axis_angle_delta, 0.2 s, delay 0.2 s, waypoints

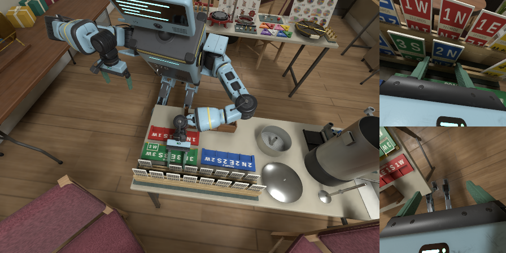R 409 -140 242, 0 0 -100, 0 -100 0, 110. L 638 237 48, 85 17 -50, 20 -98 0, 62. Base. Camera 923 343 833, -55 -12 -83, -30 95 6

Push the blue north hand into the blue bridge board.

right position: 0.0 0.0 0.0
left position: 0.4 0.1 -0.2; rotation: 0.42 0.71 -0.56 0.2
base: 0.0 0.0 0.0
